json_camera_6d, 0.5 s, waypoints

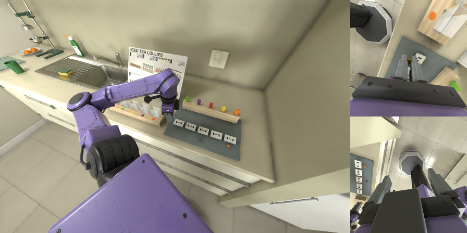R 361 201 155, 0 64 77, 15 76 -63, 94. L -27 7 587, 1 65 76, 11 -76 64, 11. Head 46 50. Camera 567, 0 -64 -77
{"right": {"position": [0.361, 0.201, 0.155], "rotation": [0.988, -0.115, 0.100, 0.152, 0.759, -0.633], "gripper": 0.094}, "left": {"position": [-0.027, 0.007, 0.587], "rotation": [-0.994, -0.074, 0.076, 0.106, -0.758, 0.644], "gripper": 0.011}, "head": [0.809, 0.872]}

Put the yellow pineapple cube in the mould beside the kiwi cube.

{"right": {"position": [0.362, 0.201, 0.155], "rotation": [0.988, -0.115, 0.100, 0.152, 0.759, -0.633], "gripper": 0.094}, "left": {"position": [-0.176, -0.075, 0.634], "rotation": [-0.955, -0.223, 0.193, 0.295, -0.731, 0.615], "gripper": 0.009}, "head": [0.809, 0.872]}
